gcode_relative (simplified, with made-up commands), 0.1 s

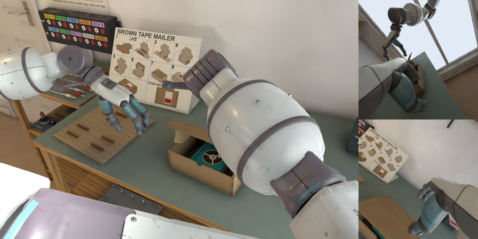R 666 -208 234, 21 2 -98, 96 18 21, 86, tips 22 5 154, 30 111 155, 6 111 154. L 559 51 159, 3 -25 -97, -10 96 -25, 65, tips 21 -15 153, 30 -100 154, 6 -101 154. Base. Camera 56 -500 710, 66 47 -59, 54 -84 -6

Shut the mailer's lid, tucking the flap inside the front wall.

T1 G91 G1 X19.1 Y-9.1 Z-4.3 A-0.1 B4.5 C4.1 S105.2
T1 M100 (thumb) 0.0 -3.3 0.0
T1 M100 (index) 0.0 3.1 0.0
T1 M100 (middle) 0.0 3.7 0.0
T2 G91 G1 X-3.3 Y-7.5 Z3.0 A0.6 B0.9 C-0.7 S65.1
